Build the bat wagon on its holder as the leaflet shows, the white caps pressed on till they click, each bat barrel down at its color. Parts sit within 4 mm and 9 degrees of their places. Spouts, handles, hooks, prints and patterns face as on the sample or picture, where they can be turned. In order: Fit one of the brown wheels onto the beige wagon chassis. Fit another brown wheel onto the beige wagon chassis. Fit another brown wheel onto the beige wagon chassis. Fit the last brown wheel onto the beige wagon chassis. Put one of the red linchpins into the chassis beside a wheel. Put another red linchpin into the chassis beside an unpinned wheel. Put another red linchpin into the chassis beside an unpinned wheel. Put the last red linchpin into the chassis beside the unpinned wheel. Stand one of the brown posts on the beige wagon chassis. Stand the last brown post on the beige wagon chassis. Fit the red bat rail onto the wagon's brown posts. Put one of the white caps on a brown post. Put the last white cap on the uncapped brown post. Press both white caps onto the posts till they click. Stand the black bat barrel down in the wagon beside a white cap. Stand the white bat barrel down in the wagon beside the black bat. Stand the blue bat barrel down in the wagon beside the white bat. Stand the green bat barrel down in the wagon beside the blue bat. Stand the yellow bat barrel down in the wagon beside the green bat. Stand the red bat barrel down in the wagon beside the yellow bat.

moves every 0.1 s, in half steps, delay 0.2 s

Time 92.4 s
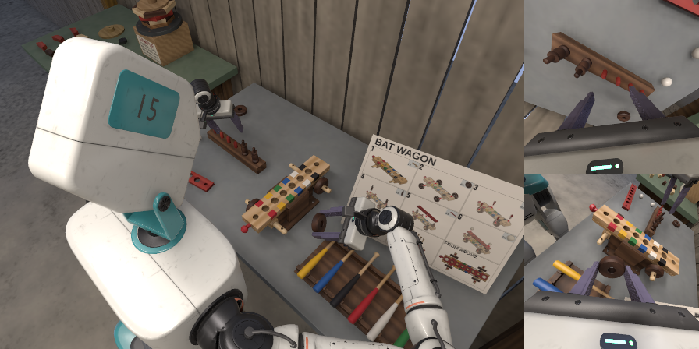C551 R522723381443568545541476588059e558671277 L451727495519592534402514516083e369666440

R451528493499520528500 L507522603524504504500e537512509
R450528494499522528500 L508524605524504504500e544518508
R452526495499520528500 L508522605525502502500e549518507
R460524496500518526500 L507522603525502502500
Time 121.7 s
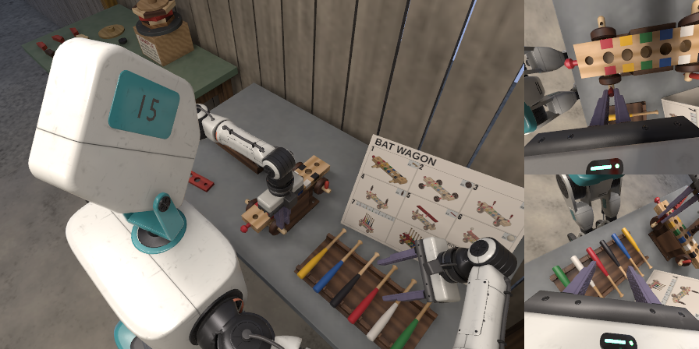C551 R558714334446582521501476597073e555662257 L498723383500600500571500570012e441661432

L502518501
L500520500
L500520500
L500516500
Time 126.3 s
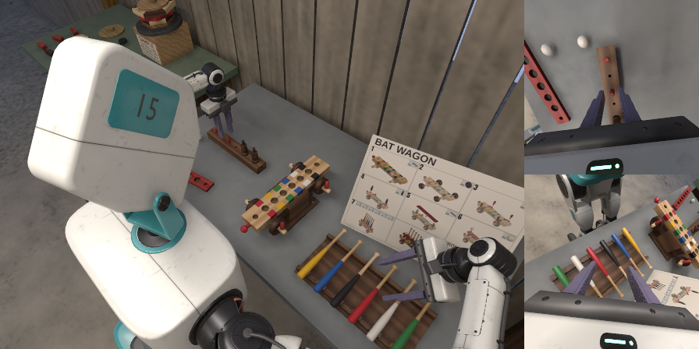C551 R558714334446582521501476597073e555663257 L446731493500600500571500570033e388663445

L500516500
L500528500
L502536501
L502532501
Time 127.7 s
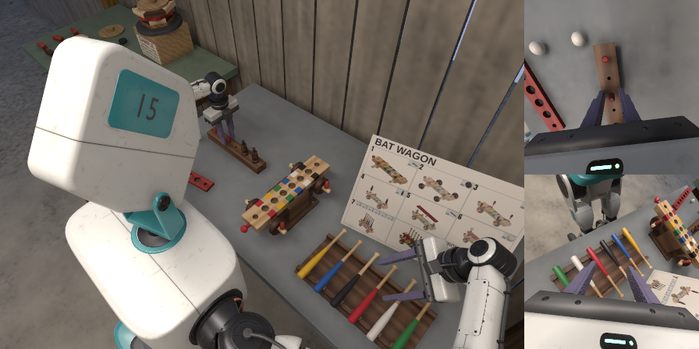C551 R558714334446582521501476597073e555663257 L446740493500600500571500570024e389666445

hold
hold
L500490500
L498478499
L500464500
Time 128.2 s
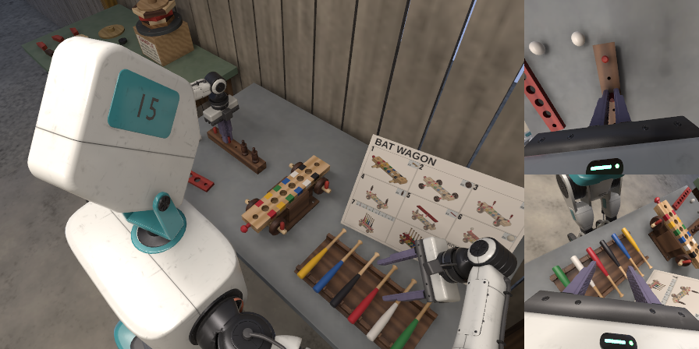C551 R558714334446582521501476597073e555663257 L446739493500600500571500570012e389666445

L503456499
L506452496
L514452488e504478502
L534454475e516474504
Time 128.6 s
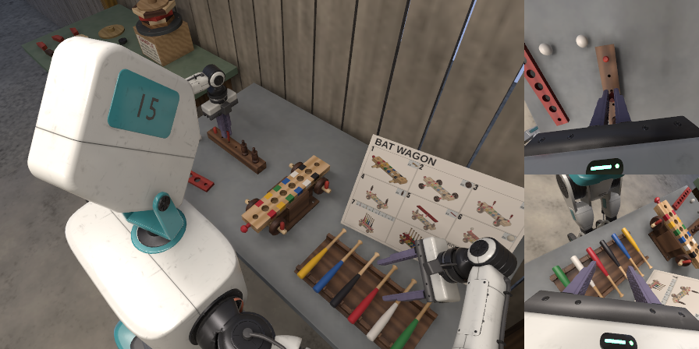C551 R558714334446582521501476597073e555663257 L447731493500600501571499570012e388664445

Re502498501 L556456460e530482502
L568462451e538492503
L574472447e542490503
L575486445
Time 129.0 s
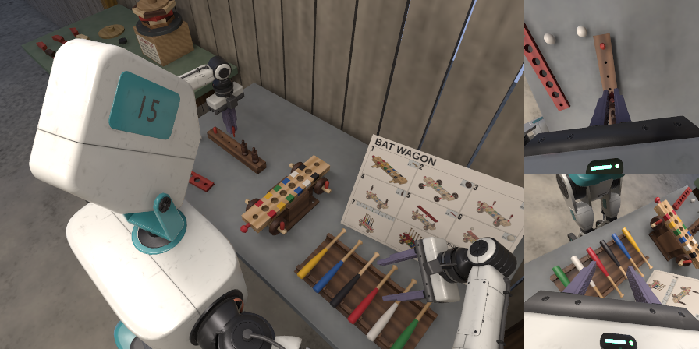C551 R559714334446582521501476597073e555663257 L456721486500600501571500570012e391659445

L580492444
L580500443498500499500
L581508441
L584512440
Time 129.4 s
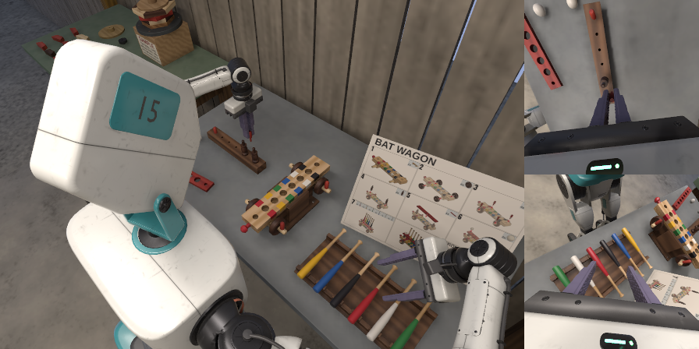C551 R558714334446582521501476597073e555663257 L472718474500600501571500570012e402658445

L584512440e564502486
L583510442e566496482
L582510443
L574510448
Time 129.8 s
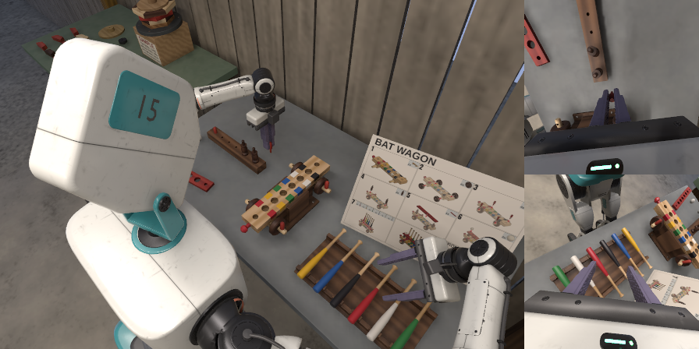C551 R558714334447582521501476597073e555663257 L490720461500600500571500570012e416659443

L560508456
L541504469
L525502482
L511502494
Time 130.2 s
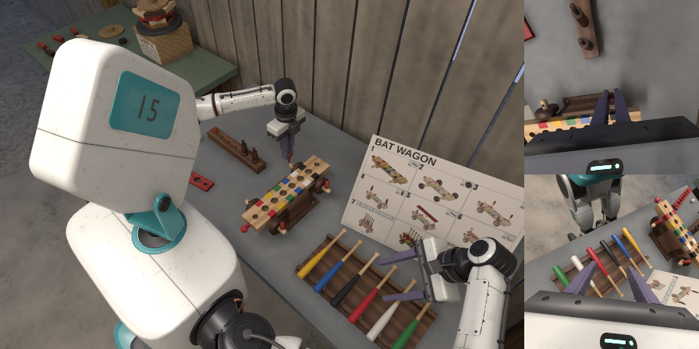C551 R558714334446582521501476597073e555663257 L505722450500600500571500570012e431660438

hold
L500500500
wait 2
L500502500
L500506500
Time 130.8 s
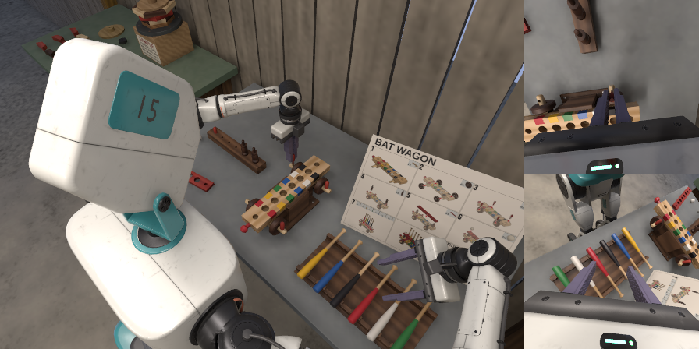C551 R558714334446582521501476597073e555663257 L507723449500600500571500570012e433660436

L502510501
L502514501
L501520498
L500522500
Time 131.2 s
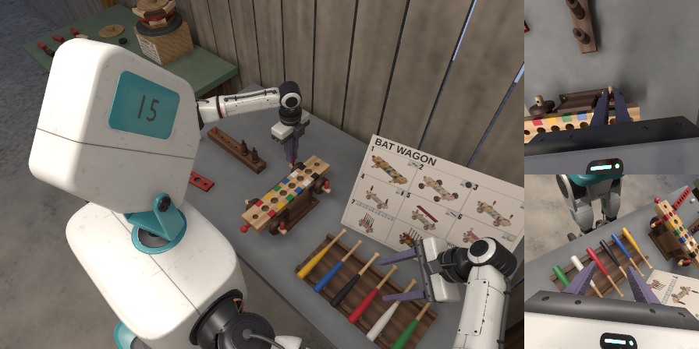C551 R558714334446582521501476597073e555663257 L508724449500600500571500570012e434660436

L500520500
L500516500
hold
hold
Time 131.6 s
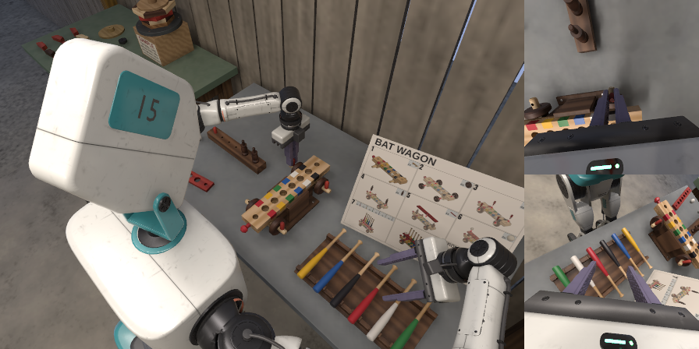C551 R558714334446582521501476597073e555663257 L508728449500600500571500570012e434663436

L500500500
hold
L500500500500500500514
hold
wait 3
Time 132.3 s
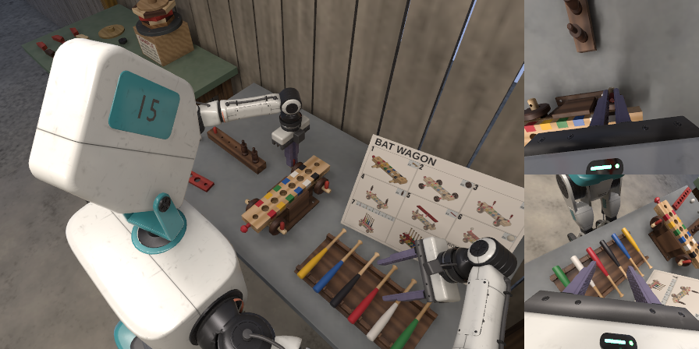C551 R558714334446582521501476597073e555663257 L508729449500600500571500570013e434663436

hold
L500498500
L500488500
L497476501
L487464510
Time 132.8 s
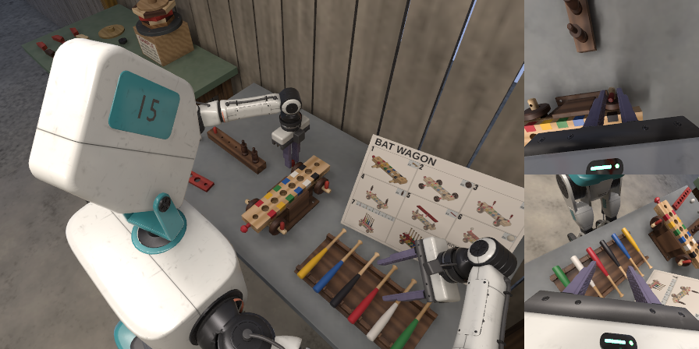C551 R558714334446582521501476597073e555663257 L508729449500600500571500570026e434663436

L474458522500500500507
L451464540e454476522
L430476553
L417482563
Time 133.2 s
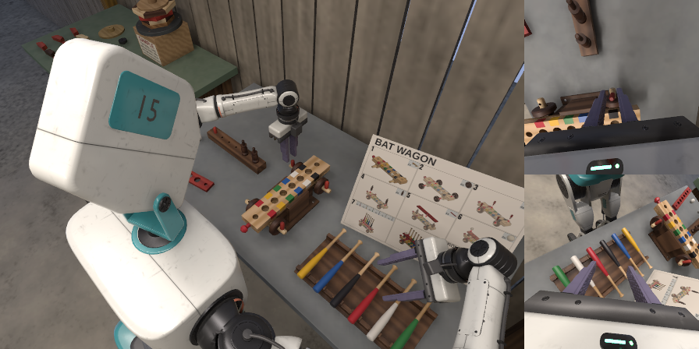C551 R558714334446582521501476597073e555663257 L505722451500600500571500570026e431660438

L414486566
L414490566
L414494566
L414498566
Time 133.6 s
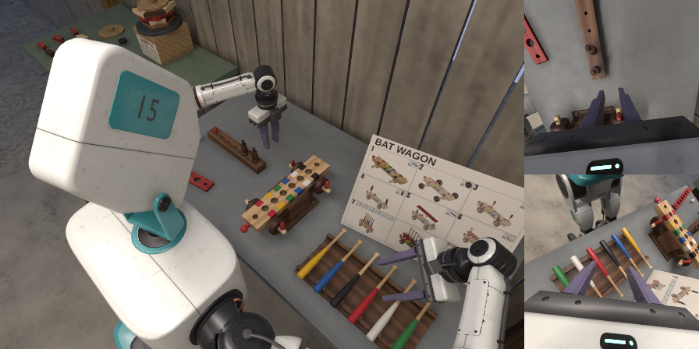C551 R558714334446582521501476597073e555663257 L488717464500600500571500570033e416658443

L414506566e443498507
L417514565e445496503
L417518563
L417526563
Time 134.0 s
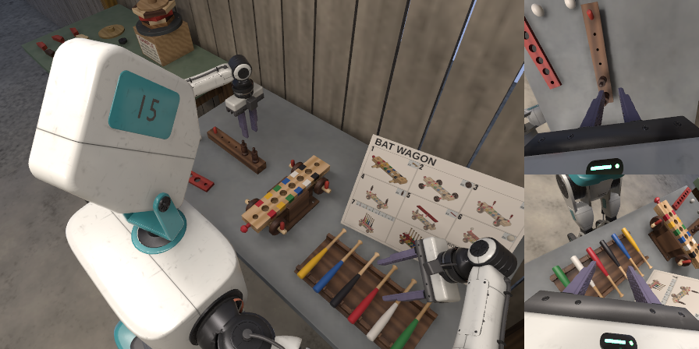C551 R558714334446582521501476597073e555663257 L469717479500600500571500570033e402658445

L417532565
L417534565
L420534562
L429532557
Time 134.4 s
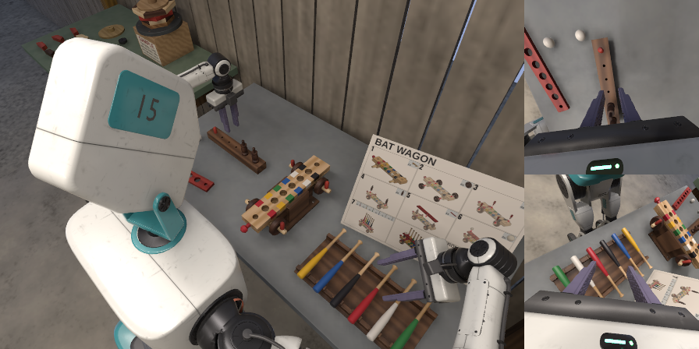C551 R558714334446582521501476597073e555663257 L451722493500600499571500570033e393659445

L438528550
L455520535
L472512521
hold
